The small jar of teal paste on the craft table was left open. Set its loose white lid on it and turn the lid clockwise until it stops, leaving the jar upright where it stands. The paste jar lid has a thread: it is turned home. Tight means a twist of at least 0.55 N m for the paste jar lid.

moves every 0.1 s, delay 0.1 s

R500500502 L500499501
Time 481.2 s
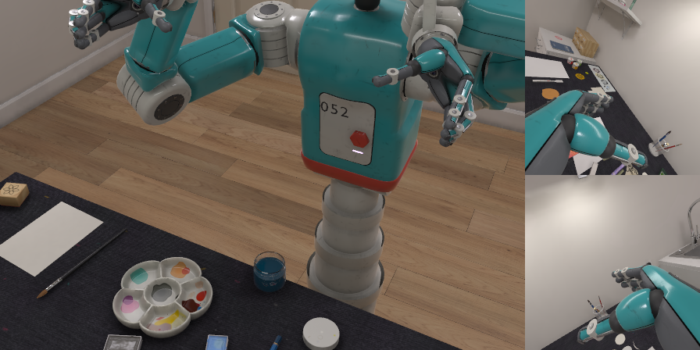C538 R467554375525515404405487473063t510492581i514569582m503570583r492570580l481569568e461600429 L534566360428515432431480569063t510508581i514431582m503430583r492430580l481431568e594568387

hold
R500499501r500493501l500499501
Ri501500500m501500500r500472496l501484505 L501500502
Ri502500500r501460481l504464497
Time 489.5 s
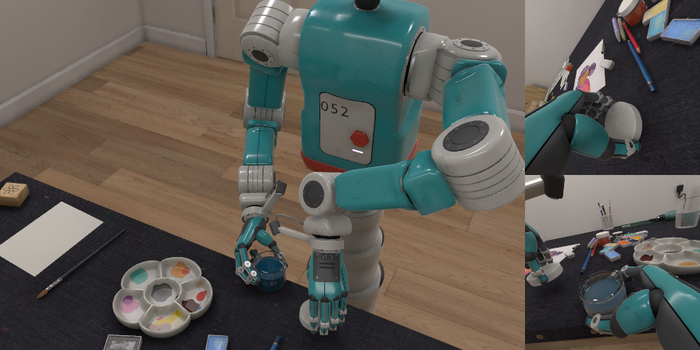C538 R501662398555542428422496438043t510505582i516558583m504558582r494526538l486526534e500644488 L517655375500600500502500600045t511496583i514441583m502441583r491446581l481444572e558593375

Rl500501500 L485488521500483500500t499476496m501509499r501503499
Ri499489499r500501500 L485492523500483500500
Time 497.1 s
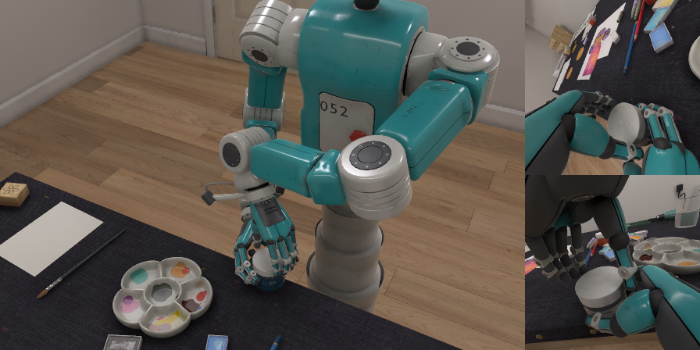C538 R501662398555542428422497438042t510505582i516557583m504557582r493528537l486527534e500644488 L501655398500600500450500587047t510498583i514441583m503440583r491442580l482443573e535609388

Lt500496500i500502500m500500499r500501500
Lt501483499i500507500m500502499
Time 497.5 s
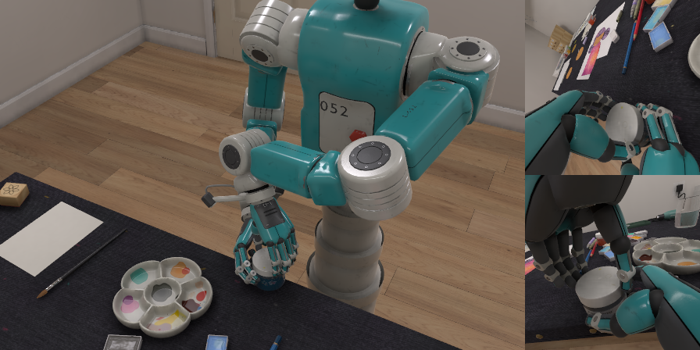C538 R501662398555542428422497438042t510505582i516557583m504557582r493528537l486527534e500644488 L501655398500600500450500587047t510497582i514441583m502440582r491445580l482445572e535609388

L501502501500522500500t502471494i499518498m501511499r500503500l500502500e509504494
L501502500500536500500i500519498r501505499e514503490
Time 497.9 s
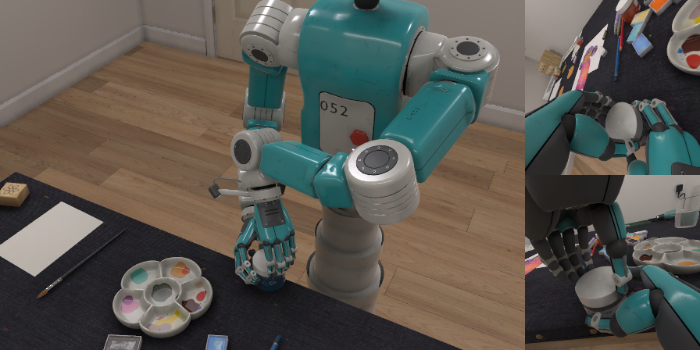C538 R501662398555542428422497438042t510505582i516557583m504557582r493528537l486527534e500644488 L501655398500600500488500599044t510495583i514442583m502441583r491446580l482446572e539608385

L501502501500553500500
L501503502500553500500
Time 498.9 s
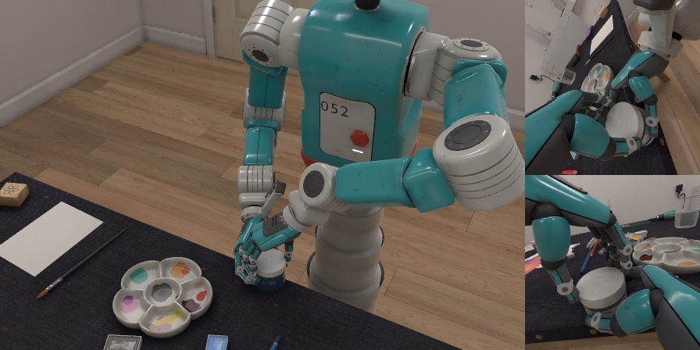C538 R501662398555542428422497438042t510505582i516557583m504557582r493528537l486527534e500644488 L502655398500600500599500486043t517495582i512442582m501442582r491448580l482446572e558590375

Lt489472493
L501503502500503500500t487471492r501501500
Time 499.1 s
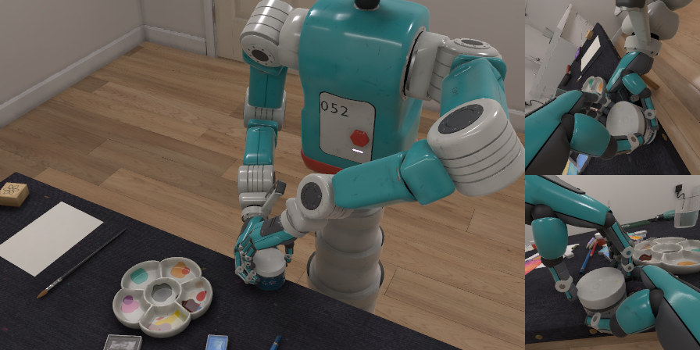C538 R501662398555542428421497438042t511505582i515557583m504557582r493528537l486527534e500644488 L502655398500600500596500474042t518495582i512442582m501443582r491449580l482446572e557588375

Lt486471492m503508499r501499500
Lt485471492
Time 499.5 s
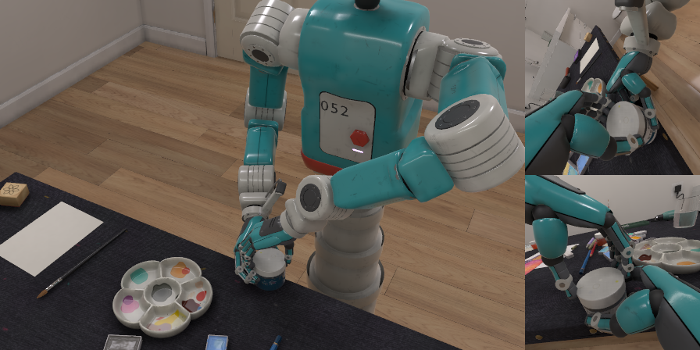C538 R501662398555542428421497438042t511505582i515557583m504557582r493528537l486527534e500644488 L502655398500600500596500473043t516495582i512442582m501443582r491448580l482446572e557588375

Rt501538486m500483496 L501501502500492500500t501501500i500499500m500499500r499500500l500499500
L500498501500489500500t501503500i500497500m500497500r500498500l500497500
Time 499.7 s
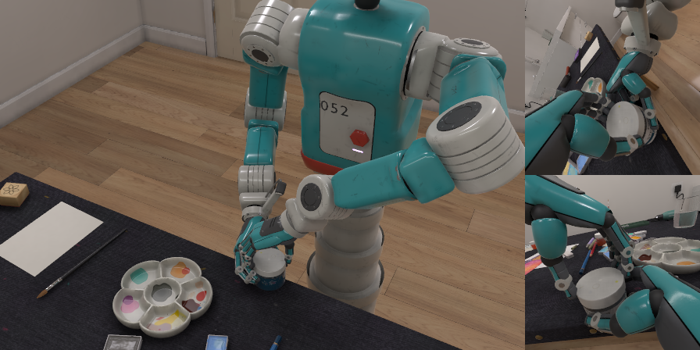C538 R501662398555542428421497438042t511505582i516557583m504557582r493528537l486527534e500644488 L502655398500600500597500476044t516496582i512442582m501443582r491448580l482446572e557588375

L499495500500486500500t501504500i500495500m500495500r500495500l500494500
L499496500500477500500t497510499i501490500m500489500r500486500l500489497
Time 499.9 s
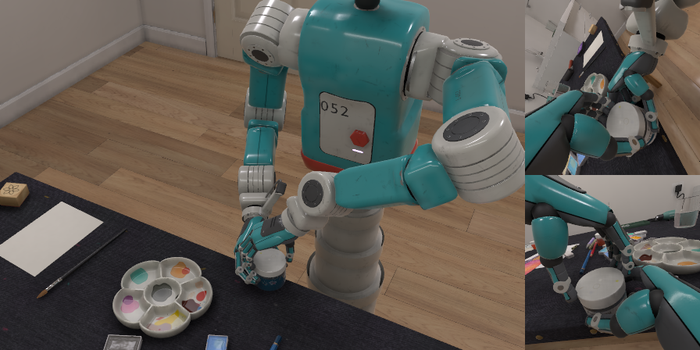C538 R501662398555542428422497438042t510505582i516557583m504557582r493528537l486527534e500644488 L501655398500600500599500487047t517498582i512441582m501442582r491447580l482444572e559592374

L500498501500468501500t495507499m501491500r500487500l500492497
L500499501500461501500t494504500i502488497m501496500l500494497
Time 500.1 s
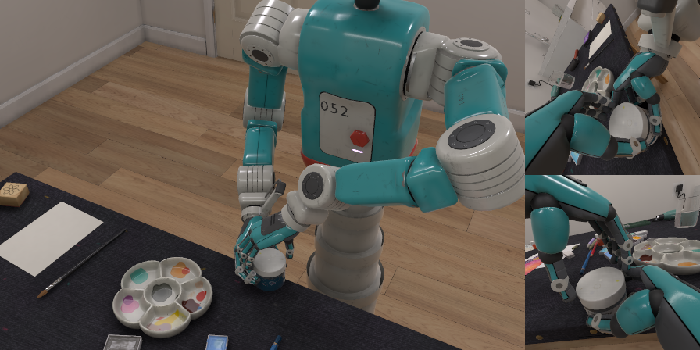C538 R501662398555542428422497438042t509505582i516557583m504558582r493528537l486527534e500644488 L501654398501600500600499506056t516503582i513440584m501435583r491438580l482437571e560597374

L500499500500456500500t495500500i501488496m501500500r501497500
L500500501500454500500i501499499m501501500
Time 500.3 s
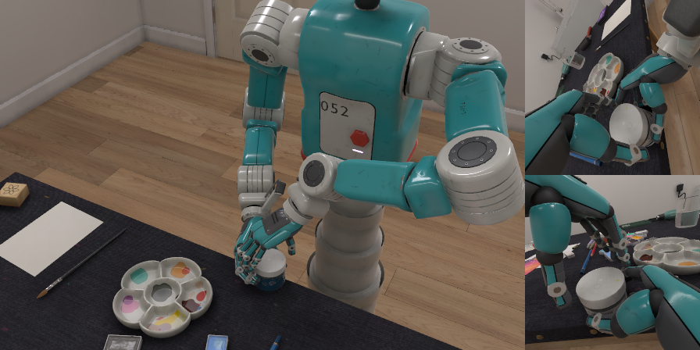C538 R501662398556542428422497438042t509505582i516557583m504558582r493528537l486527534e500644488 L501654398500600500596500528063t513506582i513432583m502432582r491434580l482437570e560599374

L500500501499454500500i500502500l500498499
L501499501499455500500i500503500
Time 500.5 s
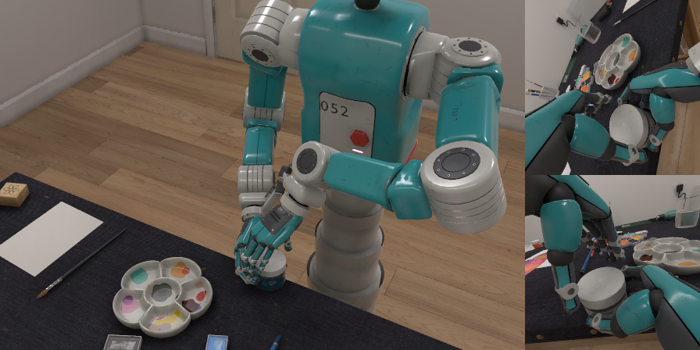C538 R501662398555542428422497438042t509505582i516557583m504558582r493528537l486527534e500644488 L501654398500600501581499558063t511505582i514431582m502433582r492433580l482435570e555603376

L501499501500455500500
L501500500500454500500e473503514
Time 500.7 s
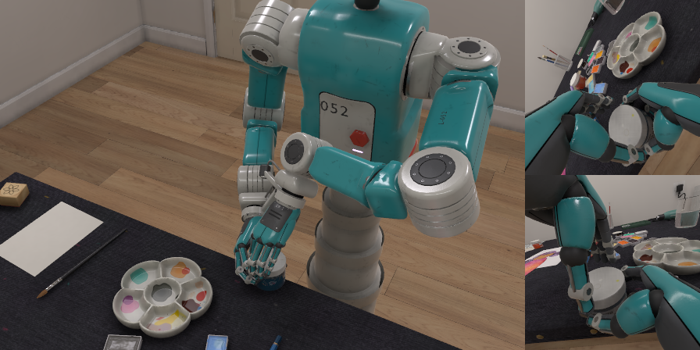C538 R501662398555542428422497438042t509505582i516557583m504558582r493528537l486527534e500644488 L501654398500600500558500582061t510505582i514435583m503433582r492433580l482435570e550607379

L501501500499456500500e472491513
L501500500499462500500e478491511
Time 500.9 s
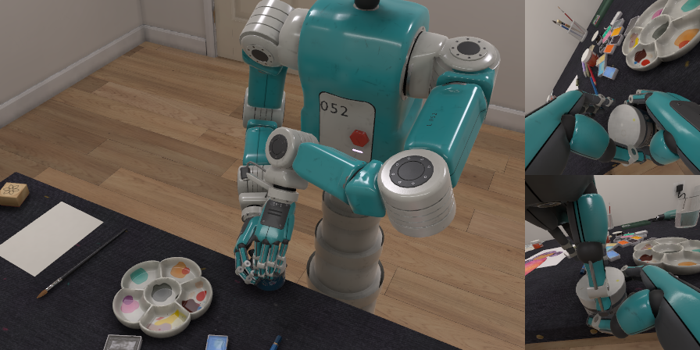C538 R501662398555542428422497438042t509505582i516557583m504558582r493528537l486527534e500644488 L501654398500600501519499598060t510505582i514436584m503433582r492433580l482435569e541607383

L501500501500470501500
L501500501500483501500e496508505
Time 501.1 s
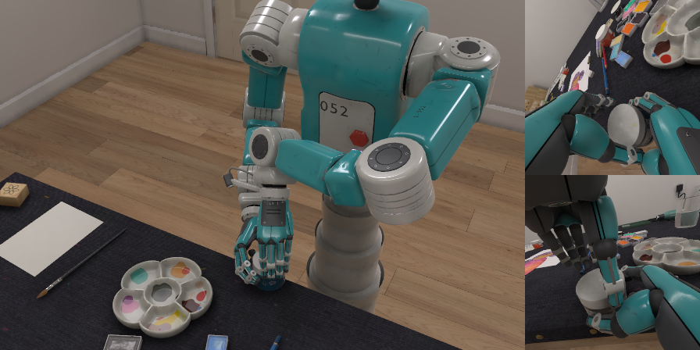C538 R501662398556542428422497438042t509505582i516557583m504558582r493528537l486527534e500644488 L501654398500600500493500600059t508503582i514436584m503433582r492433580l482435569e538607385

Lt502502500
hold
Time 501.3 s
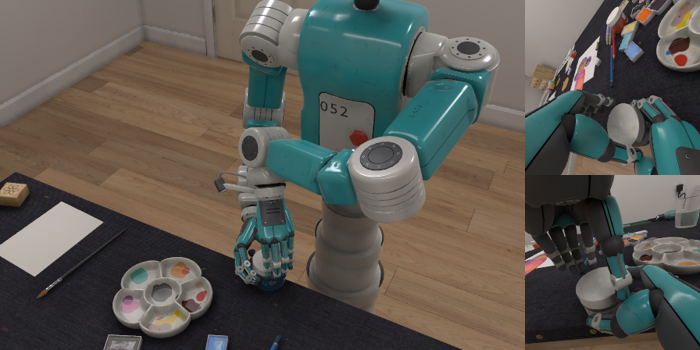C538 R501662398556542428422497438042t509505582i516557583m504558582r493528537l486527534e500644488 L501654398500600500484500599059t509503582i514436584m503433582r492433580l482435569e538608386

Rt504537487i498480497m500481496
L501500500t501495500i500502499m500507500r500506500l500505502
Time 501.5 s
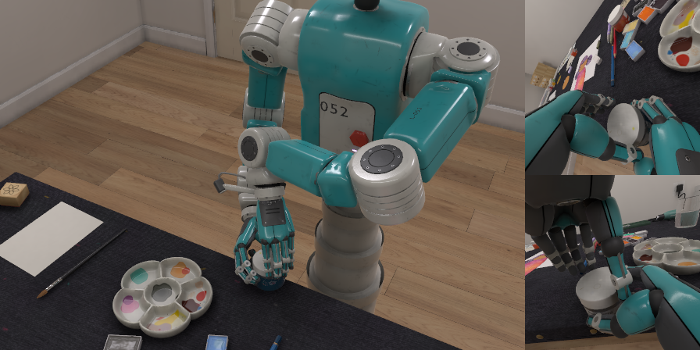C538 R501662398555542428422497438042t509505582i516557583m505558582r493528537l486527534e500644488 L501654398500600500483500599059t509503582i514436584m503433582r492433580l482435569e538608386

L503503501t501489500i500508499m500513500r500512500l500511503
L505506501t500489500m500512500r500512500l500512502
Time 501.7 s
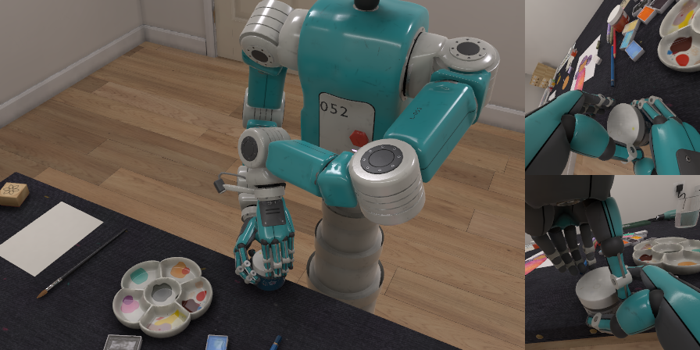C538 R501662398555542428422497438042t510505582i516557583m505558583r493528537l486527534e500644488 L501655398500600500483500599050t510499582i514439584m503439583r492439580l482441572e538609386

Lt500490499m500512500r500511500l499511500e500498500
Lt500485499i499500501m500503500r500499500l499496499
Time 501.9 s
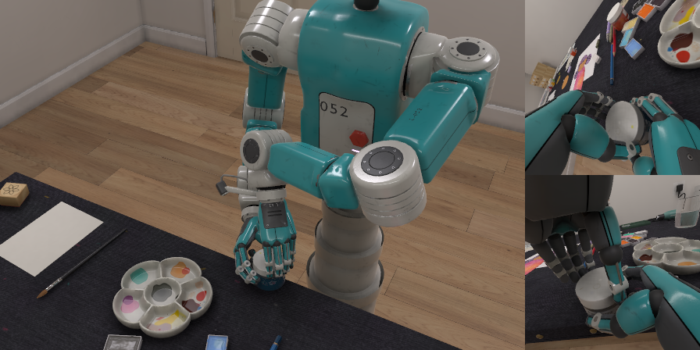C538 R501662398555542428422497438042t510505582i516557583m505558583r493528537l486527534e500644488 L502656398500600500483500599047t511498582i515441583m503441583r492444580l483447573e538609385

Lt501468494i499510502m500507499
L502502501500501500500t503457486i499519501m500511498
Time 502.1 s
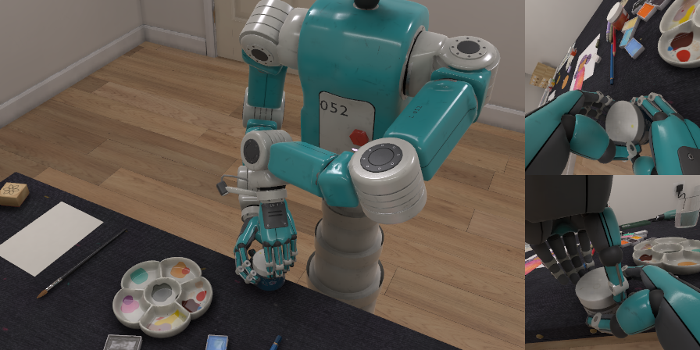C538 R501662398555542428422497438042t510505582i516557583m505558583r493528537l486527534e500644488 L502656398500600500483500599047t511497582i514439584m503441583r492445581l481445573e538608385

L502504500500505500500t502460486i499522499m500514497
L501506499500511500500t503460485i499524497m500517497r500502500l501502500e501495497
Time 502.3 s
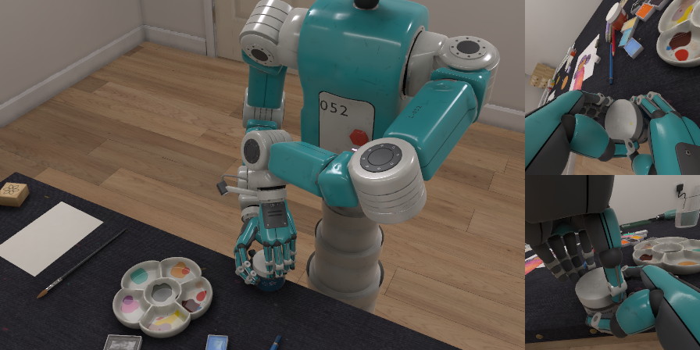C538 R501662398556542428422497438042t510505582i516557583m505558583r493528537l486527534e500644488 L502656399500600500485500599045t511494582i515439584m502440583r492442580l481441572e538608385

L501506499500522500500m501517497
L501505500500532500500t502460484
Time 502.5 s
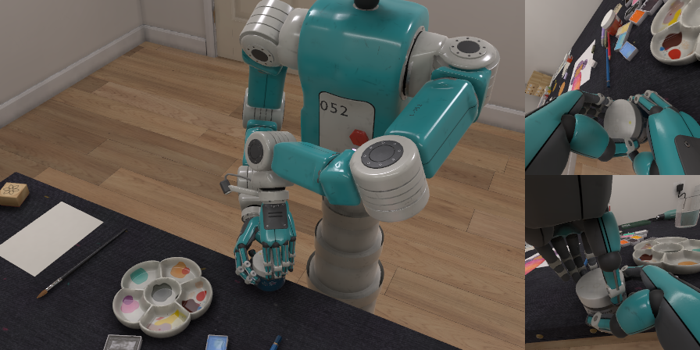C538 R501662398555542428422497438042t510506582i516558583m505558583r493528537l486527534e500645488 L502656398500600500501500600044t513494582i513440584m501441582r492444580l482443572e539606384

L501505500500540500500i500524497e516490488
L500505500500545500500t496461484r500506499e519490488
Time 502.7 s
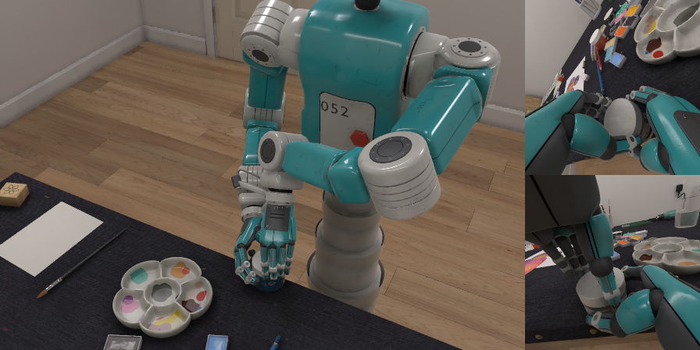C538 R501662398555542428422497438042t511506582i515558583m505558583r493528537l486527534e500645488 L502656398500600500528500596042t519493582i511439583m500442582r492444580l482443572e542603381

L499504501499541500500t496461483i502522498m503514498e518490489
Ri499477496m499480494 L499504502499533500500t494462484r501501500e514494493
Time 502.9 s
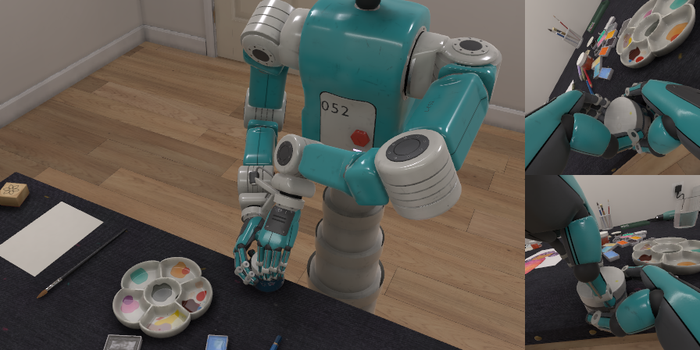C538 R501662398555543428421497439042t511508582i515559583m505559583r493528537l486527534e500645488 L502656398499600500555500584041t523491581i509439583m499443582r491447580l482443572e546600379

L499504502500520499500r501496500e508496496
Lt488464485i505523498
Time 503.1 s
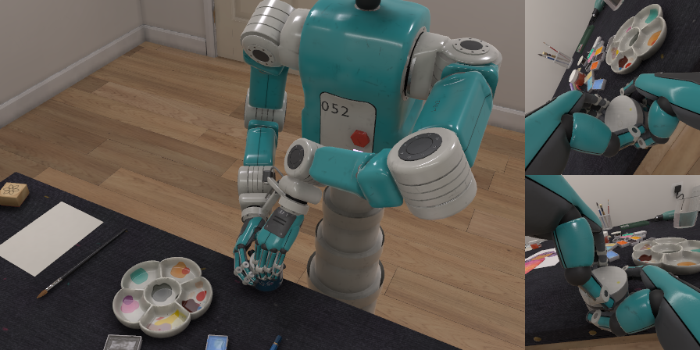C538 R501662398554543428421496439041t512508582i515559583m504559582r493528537l486527534e500644488 L502657398500600500566500575038t528489580i508439583m498444582r491448580l482443572e548599378

Lt486465486r500497500
Rt501534488m500479496
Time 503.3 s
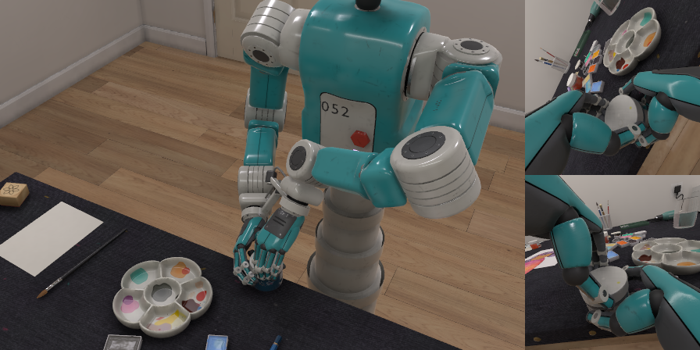C538 R501662398554543428421496439041t512508582i515558583m503559582r493528537l486527534e500645488 L502657398500600500567500574038t528489580i508439583m498444582r491447580l482443572e548599378

L498504503500503500500t484465486i505524499
L499504503500510500500
L499504502500517500500t489465486i505522499r501498500
